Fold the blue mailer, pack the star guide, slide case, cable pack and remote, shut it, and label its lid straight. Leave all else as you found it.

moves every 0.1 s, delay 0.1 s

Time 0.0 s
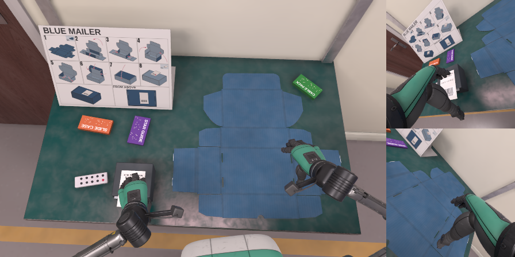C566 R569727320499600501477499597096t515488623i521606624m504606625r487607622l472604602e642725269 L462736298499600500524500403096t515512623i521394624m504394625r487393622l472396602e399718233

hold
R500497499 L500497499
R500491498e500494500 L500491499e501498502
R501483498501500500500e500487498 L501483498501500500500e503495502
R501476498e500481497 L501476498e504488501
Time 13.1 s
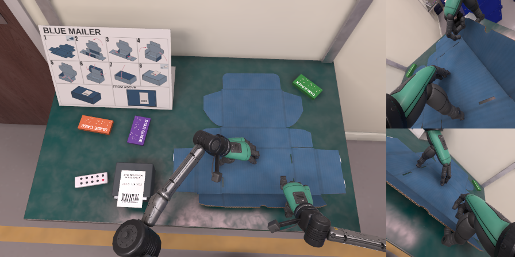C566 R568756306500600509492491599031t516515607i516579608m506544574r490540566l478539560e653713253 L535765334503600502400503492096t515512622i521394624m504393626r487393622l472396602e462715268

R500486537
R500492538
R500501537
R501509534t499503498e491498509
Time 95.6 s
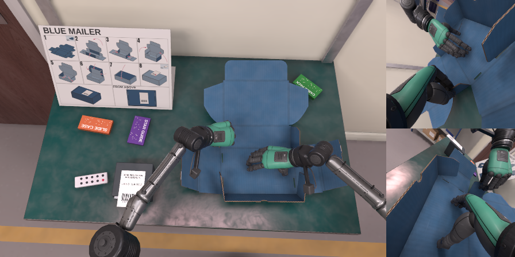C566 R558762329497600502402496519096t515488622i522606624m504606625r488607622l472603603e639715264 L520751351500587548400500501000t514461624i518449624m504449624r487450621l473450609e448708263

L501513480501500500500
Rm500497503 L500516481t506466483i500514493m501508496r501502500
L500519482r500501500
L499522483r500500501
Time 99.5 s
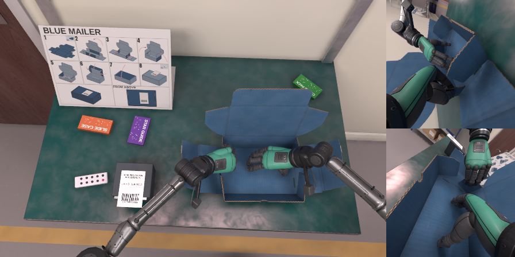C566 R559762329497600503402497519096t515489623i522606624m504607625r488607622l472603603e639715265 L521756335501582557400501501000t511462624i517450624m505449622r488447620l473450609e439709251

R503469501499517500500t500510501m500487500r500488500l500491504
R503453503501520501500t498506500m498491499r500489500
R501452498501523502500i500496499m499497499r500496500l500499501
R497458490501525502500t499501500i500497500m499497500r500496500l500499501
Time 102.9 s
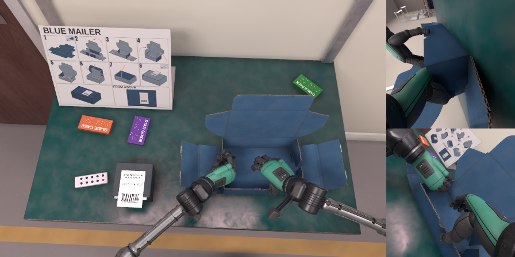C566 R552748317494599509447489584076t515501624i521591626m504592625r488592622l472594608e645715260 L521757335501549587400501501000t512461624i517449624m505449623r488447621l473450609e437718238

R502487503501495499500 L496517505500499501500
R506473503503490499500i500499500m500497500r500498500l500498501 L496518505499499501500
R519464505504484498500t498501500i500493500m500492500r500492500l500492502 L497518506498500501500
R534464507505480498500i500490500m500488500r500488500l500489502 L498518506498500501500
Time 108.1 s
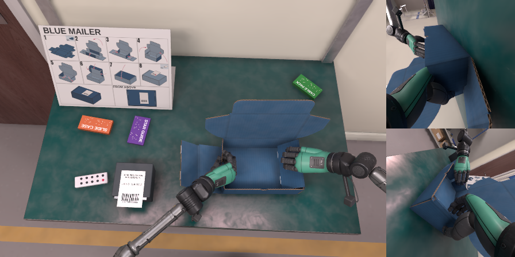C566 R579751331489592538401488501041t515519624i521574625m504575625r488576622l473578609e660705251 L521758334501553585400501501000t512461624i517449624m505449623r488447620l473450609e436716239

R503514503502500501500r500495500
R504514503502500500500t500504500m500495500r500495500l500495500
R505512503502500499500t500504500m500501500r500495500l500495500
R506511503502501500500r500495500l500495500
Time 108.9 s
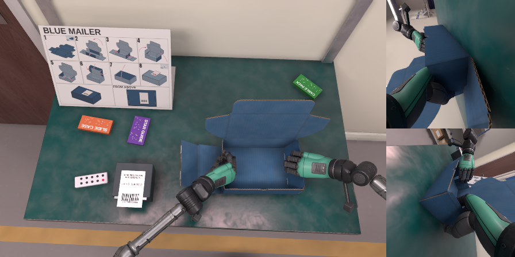C566 R582757331487589545401486500034t515526624i521577626m504572625r488569622l473566609e662707247 L521758334501553585400501501000t512461624i517449624m505449623r488447620l473450609e436716239

R507510503501501500500t500504500l500501500
R507510503502502500500r500499500
R505509503505502500500t500503500
R504509503506502500500t500503500m500500501r500498499
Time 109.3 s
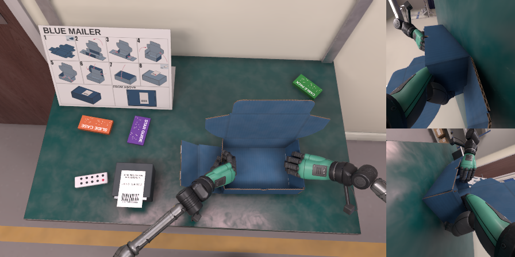C566 R583758331487586549401486500030t515531624i521577626m504574625r487571622l472568609e663707245 L521758334501553585400501501000t512461624i517450624m505449623r488447620l473450609e437717239

R504508502506502500500t500503500r500498499l501499500
R504508502506502499500t500503500
R503507502507501499500t500503500r501499500
R503507502507501500500t500503500
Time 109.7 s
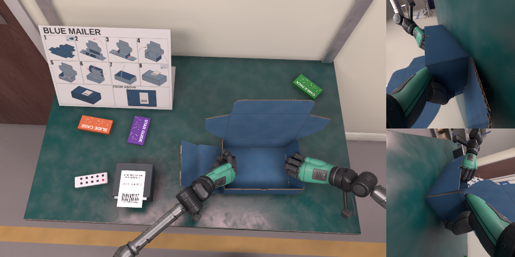C566 R583758331488581558401486500027t515534624i521577626m504575626r487572622l471569610e664707243 L521758334501553585400501501000t512461624i517450624m505449623r488447620l473450609e436717239

R503508502507502500500m500499499
R504509502506501500500t500503500m500499499
hold
Rt500503500m500499500
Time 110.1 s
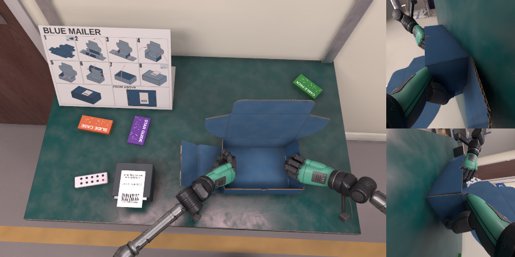C566 R583758331489576564401486501024t515537624i521577626m504575625r488573622l472569610e665707241 L521758334501553585400501501000t512461624i517450624m505449623r488447620l473450609e437717239

Rm500499500
R504509502t500499500r500499499l500502500
R504507502t500499500m500499500r500499500l500501500
R504503502t500502499i500497499l500503500
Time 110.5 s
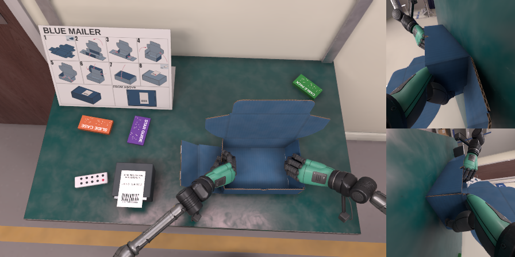C566 R583758331490576564401486501024t515539625i521578626m504576626r488573622l472569610e665707241 L521758334501553585400501500000t512461624i517450624m505449623r488447620l473450609e437717239

R503503502t501515494i500490498m500495498r500497499
R503503502503500500500t503527487i500483496m500491497r500494498 L496517507
Rt504530484i499480496m500489497r500493498
R502503502l500499499
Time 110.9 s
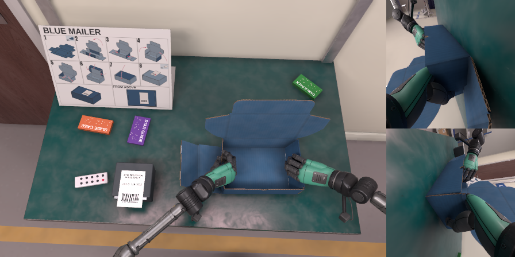C566 R584757331490576564401486501018t515543623i521576625m504575625r488573622l472572610e665707241 L521758334501553585400501501000t512461624i517450624m505449623r488447620l473450609e436717239

hold
hold
Rl500501500
Rt504523488i499487497m500493498
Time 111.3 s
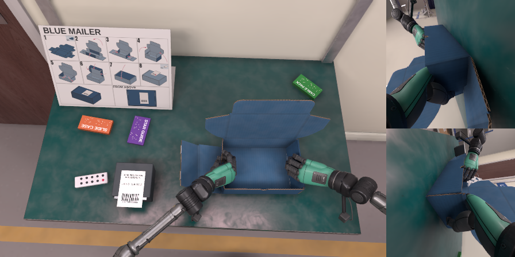C566 R584758331492576564401487502015t515544622i521573625m504573625r487572622l473571609e665707241 L521758334501553585400501501000t512461624i517450624m505449623r488447620l473450609e436717239

Rt501510496i500494499m500497499r500498500
Rt500495501i500499500m500499500r500499500l500499500
Rt501508497i500492499m500496499r500498499
Rt503521490i499484497m500492498r500495499
Rt504529484i499480495m500490497
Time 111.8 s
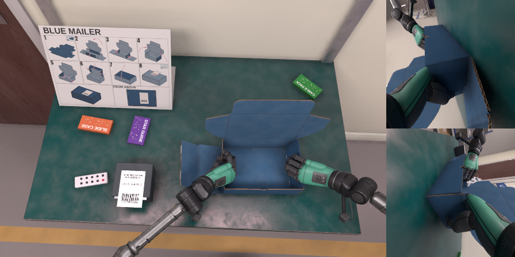C566 R584757331491576564401487501018t515541623i521575626m504574626r487572622l473571609e665707241 L521758334501553585400501501000t512461624i517450624m505449623r488447620l473450609e436717239

Ri499482495
Rm500491497r500495499l500499500
hold
hold
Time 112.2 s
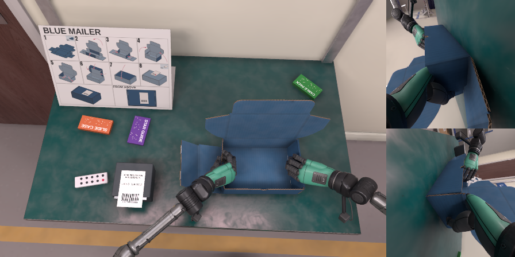C566 R584757331491576564401487502012t515544622i521571625m504571625r487571622l473570609e665707241 L521758334501553585400501501000t512461624i517449624m505449623r488447620l473450609e436717239

Rr501495499
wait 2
Rt502516493i499490498m500495499r500497499
Rt500503499i500498500m500499500r500499500
Rt501501499i500496499m500498499r500498499l500498500
Rt502514494i499488498m500493498r500497499
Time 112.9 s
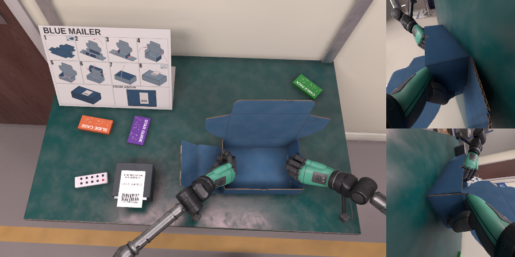C566 R584757331491576564401487502014t515543623i521572625m504572626r488571622l473570609e665707241 L521758334501553585400501501000t512461624i517449624m505449623r488447620l473450609e436717239

R502503503t504527486i499481495m500490497r500495499
Rt504528485m500490497
Ri499483495l500498500
Rr500495499
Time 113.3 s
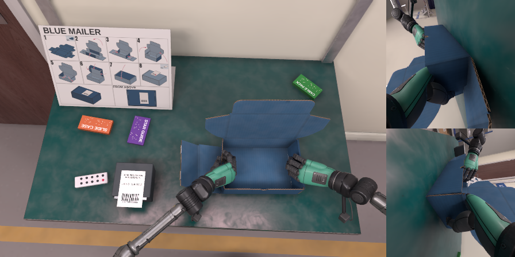C566 R584757331491576564401487502011t515544622i521569625m504570625r488570622l473569609e665707240 L521758334501553585400501501000t512461624i517450624m505449623r488447620l473450609e436717239

hold
Rm500492497l500497500
Rt502517492i500490497m500495498r500497499l500499500
Rt500503499i500498500m500499500r500499500l500499500
Rt501501499i500495499m500498499r500498499
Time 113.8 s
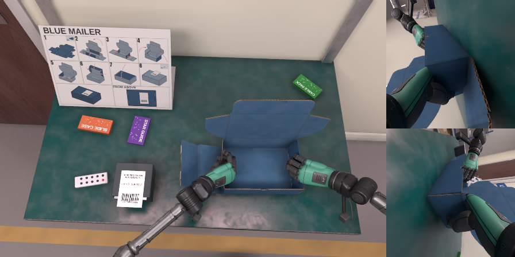C566 R584757331491576564401487501011t515544622i521569625m504569625r487569622l472568609e665707241 L521758334501553585400501501000t512461624i517450624m505449623r488447620l473450609e436717239

Rt502514494i499488497m500494498r500496499
Rt504527486i499480494m500490497r500495498l500498500
Rt504528485m500490497
hold
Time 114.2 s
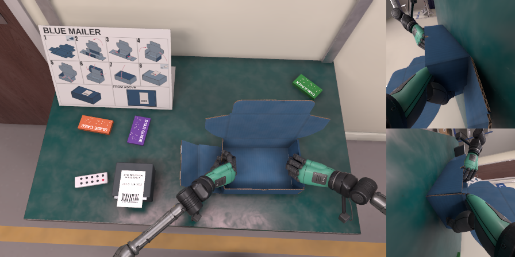C566 R584757331491576565401487501009t515543622i522567625m504568625r487568622l472568609e665707240 L521758334501553585400501501000t512461624i517450624m505449623r488447620l473450609e436717239

Rl500497500
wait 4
Rt503517492i499490497m500495498r500498500l500498500
Rt500503499i500498500m500499500r500499500l500499500
Rt501501499i499496499m500498499l500498500
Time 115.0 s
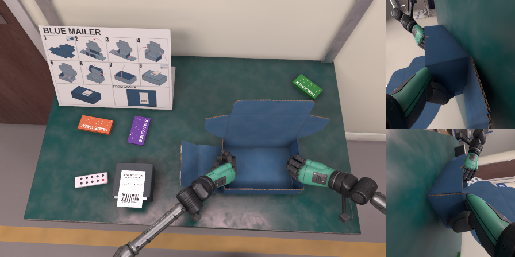C566 R584757331491576564401487501008t515544622i522567625m504568625r487568621l472568610e665707241 L521758334501553585400501501000t512461624i517449624m505449623r488447620l473450609e436717239

R502502503t502514494i499488497m500494498r500497499
R502502503t504527486i499481494m500490497r501495499l500497499
Rt504528485m500490497
Ri499483494
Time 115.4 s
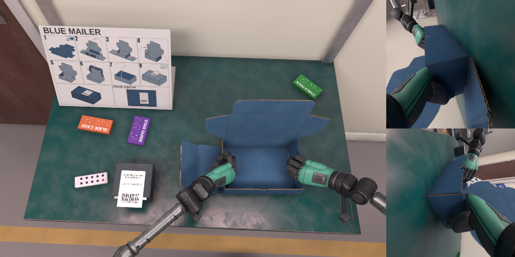C566 R584757331491576565401487501009t515543622i521566625m504567625r487568622l472567610e665707240 L521758334501553585400501501000t512461624i517450624m505449623r488447620l473450609e436717239

Rr500495499
hold
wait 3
R501506503
R501511502
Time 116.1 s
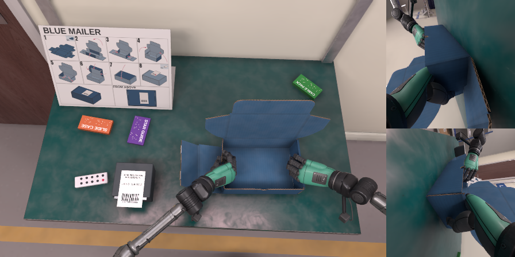C566 R584757331491576565401487501007t515544622i522564625m504566625r488567622l472568609e665707240 L521758334501553585400501501000t512461624i517449624m505449623r488447620l473450609e436717239

R502515502
R502519502
R502520502
hold
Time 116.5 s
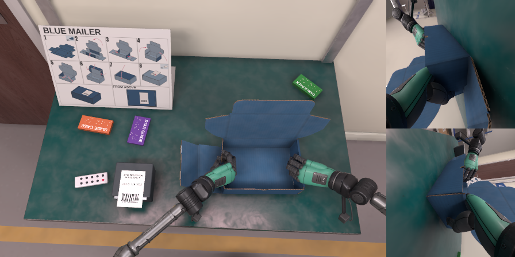C566 R584758331491576565401486502006t514544622i521564625m504565625r487567622l472568609e665707240 L521758334501553585400501501000t512461624i517449624m505449623r488447620l473450609e437716239

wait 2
R502520502
hold
R501521502t504520490i499488496m500494497l500498500
Rt501507497i500496499m500498499r500499500l500499500
Rt500499500i500501500m500501500r500501500l500501500
Ri500502500m500502500r500502500l500502500
Rt501499500i500502500m500502500r500503500l500503500
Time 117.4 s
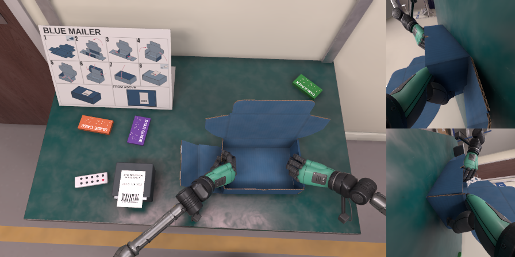C566 R583758331490576564401486502008t513542622i521564625m504566625r487567622l472568609e665707241 L521758334501553585400501500000t511461624i517449624m505449623r488447620l473450609e437717239

Rt501499500i500502500m500503500r500503500l500503500
Rt501493500i500505500m500506500r500505500l500505500
Rt502485501i500507500m500507500r500503500l500503500
Rt503482502i500507500m500504500r500501500l500501500
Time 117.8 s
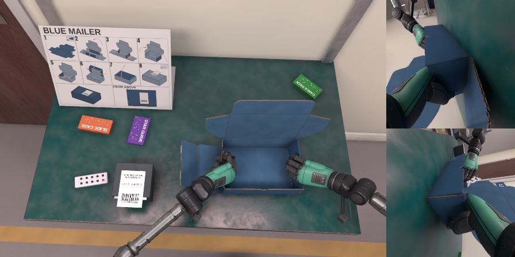C566 R583758331490576564401486502015t513539622i521569625m504570625r487571622l472572609e665707241 L521758334501553585400501500000t511461624i517450624m505449623r488447620l473450609e437717239

R504519503t502489502m500499500r500498500l500498500
Rt501496501m500497500
Rm500496500
R504519503t500501500i500497500r500498499 Lt506474489i502511495m500506498l500501500
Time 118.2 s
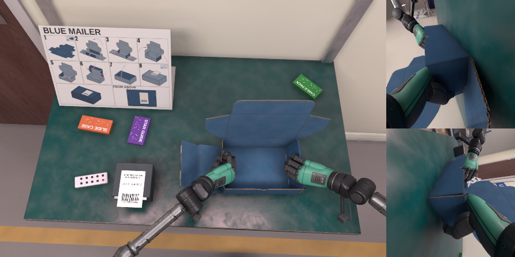C566 R583759331490577564401486502036t515523624i521575625m504573625r487571622l472572609e665708241 L521758334501553585400501500000t512461624i517449624m505449623r488447620l473450609e437717239

Ri500495500m500497500 L497514508495500501500t502491497i501504498m500502499
Ri500494500m500497500 L497510508491500501500t500501500i500499500m500499500r500499500l500499500
R505519503 L497507509488500501500t500501500r500498500l500498500
L498503509487500501500t501501500i499497500m500497501r500497500l500497500
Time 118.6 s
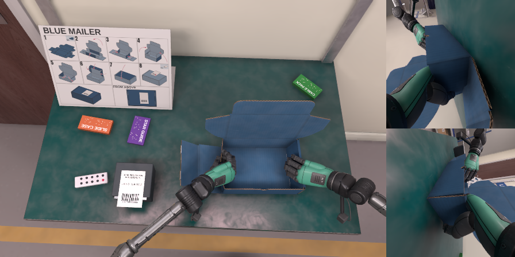C566 R583759331490577563401486502033t515524624i521572625m504571625r487570621l472572609e665708241 L521758334501556583400501500000t511462624i517449623m505449622r488447620l472451609e436715241

L500498508488500500500t501501500i499497500m500497501r500497500
R505518502 L500494506488499500500t502504500i499493501m500493502r500494501l499491501
L501484504489500499500t503511500i500487502m500488502r500490501l500480500
L500471502491500498500t504516500i502482502m500484502r500485501l501472499
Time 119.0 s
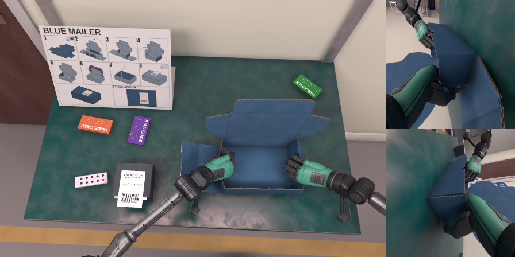C566 R583759331490577563401486502030t515524624i521570625m504569625r487570621l472572609e665708241 L520757335500570572400500500005t511466624i517446623m505445623r488443620l473447609e436710246

Rm501500500 L498458501491501497500t503514500i502485501l500482499
L493453501489501497500t501508500i501488500m500491500r500489500l500491500
L477458503487501497500i503494500m499494500
L461468505486501496500
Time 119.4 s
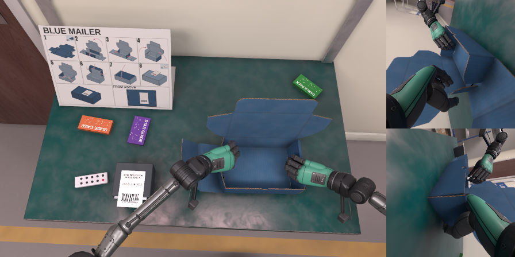C566 R583759331490577563401485501031t515524624i521570625m504569625r487570621l472572609e665708241 L519742335503578562400503501037t515481624i518428625m505429625r488428621l473422609e435703249

Rm500501500 L448482507486501496500
Ri500499500 L443494508487500496500m500499500
Rm499501500 L440501508487500496500e494491493
Rm499499500 L440503508488500497500
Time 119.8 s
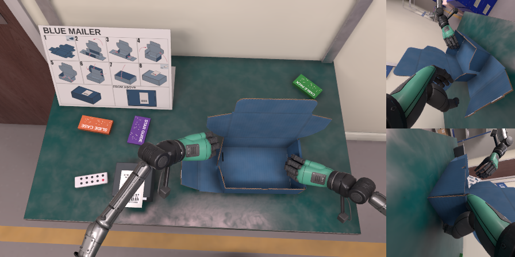C566 R583759331489577563401485501031t515524624i521570625m505570625r487570621l472572609e665708241 L500733336508588546400508501042t515482624i521425625m504425625r488424621l473422609e431698245

L441506508488501497500
Ri500499500m500499500 L446514508488501497500
L463532507
L482550505496500500500
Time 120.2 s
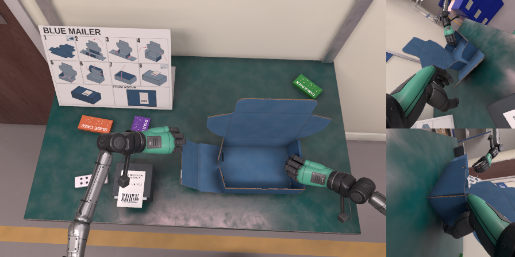C566 R583759331489577563401485501031t515524624i521570625m504569625r487570621l472572609e665707241 L476736337513594531401514501042t515482624i521425625m504425625r488424621l473422609e431696246

R505518502 L498559503e506516502
L509554504500500499500e507516503
L525535503500500497500
L539513501500500494500
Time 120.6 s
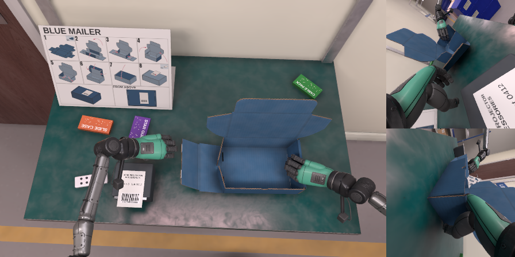C566 R583759331489577563401485501031t515524624i521569625m504569625r487570621l472572609e665708241 L473756338515595528401516501042t515482624i521425625m504425625r488424621l473422609e433703247

Ri501499500 L540500491500500491500
L533496482500500488500
Ri500498500 L527489483500500484500
L527482492500500480500
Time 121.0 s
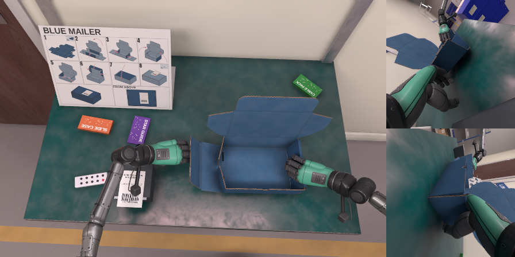C566 R583759331489577563401485501031t515524624i521570626m504570625r487570621l472572609e665708241 L486759335524593528403525501042t515482624i521425625m504425625r488424621l473422609e433706245

L528479499499500478500m500499500
L530480502499501479500
L534483502500501482500m500496501e509512503
Ri500498499 L540488502500501485500i500493501m500495501e510512505
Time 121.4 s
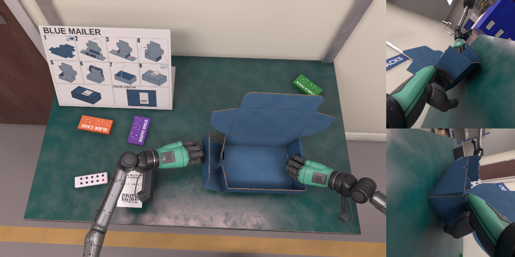C566 R583759331488577563401484500031t515524624i521570626m504570625r487570621l472572609e665708240 L498749331551581528415553500037t515482624i521431624m504428625r488424621l473422609e434710242

L545492501500501494500i501484504m500493502
L543496502499500503500i501486502m500498500
R502502502500500500500r500500501 L502501502500500500500i501491501m500501500
Lt501498500i500499500
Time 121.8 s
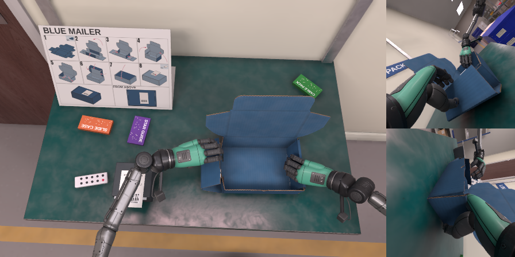C566 R582759331489577563401485501030t515524624i521569625m504569625r487570621l472572609e665708241 L514744331559576528421562500045t514484624i521423626m504423626r488424621l473422609e437713245

Lt502498500i499504500
Ri500499500
hold
Lt502499500
